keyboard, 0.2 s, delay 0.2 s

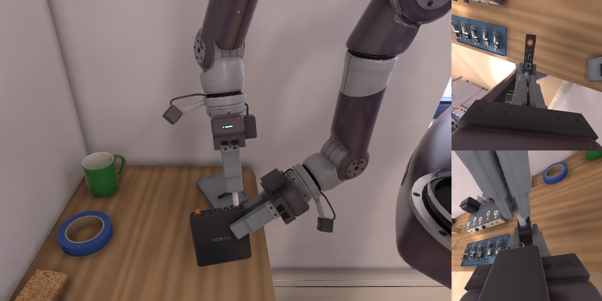R 32 411 392, -82 51 -25, -9 32 94, 25. L 23 336 417, 13 94 -32, -1 33 95, 8. Camera 553, 1 54 84, 100 -3 0

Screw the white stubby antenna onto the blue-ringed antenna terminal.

R> x10 L> i2 e16 l6 x8
